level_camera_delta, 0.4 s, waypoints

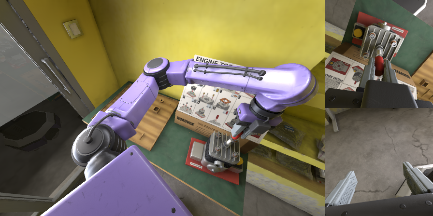R 83 1004 -390, -61 57 -55, -68 0 74, 94. L 267 377 203, -1 100 -1, -98 -1 20, 19. Base. Head 48 50. Camera 1490, 0 77 64, 100 0 0

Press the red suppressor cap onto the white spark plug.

R500500500 L498524501501499499481 B500500500
